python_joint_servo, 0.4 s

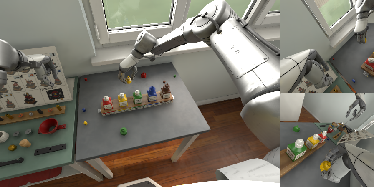R joints 89 34 -129 59 1 50 67, 688 -78 90, 2 1 -100, -23 97 1, 26, tips 15 30 134, 26 73 135, 6 71 135, -12 47 60. L joints 107 76 -125 130 41 -40 90, 599 241 249, 0 0 -100, -98 21 0, 13, tips 15 -30 134, 16 -71 135, 7 -47 80, -11 -44 71. Torso joints 713. Base. Head -13 51. Camera 131 -16 656, 61 -14 -78, -23 -97 0
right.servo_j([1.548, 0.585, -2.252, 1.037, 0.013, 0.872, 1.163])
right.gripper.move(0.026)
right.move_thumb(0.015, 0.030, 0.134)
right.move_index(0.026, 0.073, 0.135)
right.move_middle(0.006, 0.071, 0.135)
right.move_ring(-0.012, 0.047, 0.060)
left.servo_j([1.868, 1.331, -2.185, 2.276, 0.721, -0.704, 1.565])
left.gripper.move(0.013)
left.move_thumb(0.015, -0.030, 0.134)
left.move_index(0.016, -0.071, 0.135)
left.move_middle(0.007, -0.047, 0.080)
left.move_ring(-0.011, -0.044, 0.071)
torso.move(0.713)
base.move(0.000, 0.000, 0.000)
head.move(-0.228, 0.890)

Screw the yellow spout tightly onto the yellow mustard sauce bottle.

right.servo_j([1.487, 0.337, -2.187, 0.543, -0.306, 1.563, 0.681])
right.gripper.move(0.012)
right.move_thumb(0.017, 0.051, 0.127)
right.move_index(0.025, 0.063, 0.132)
right.move_middle(0.006, 0.061, 0.131)
right.move_ring(-0.011, 0.046, 0.060)
left.servo_j([1.864, 1.330, -2.184, 2.277, 0.714, -0.705, 1.570])
left.move_index(0.017, -0.070, 0.136)
left.move_ring(-0.011, -0.044, 0.070)
torso.move(0.715)
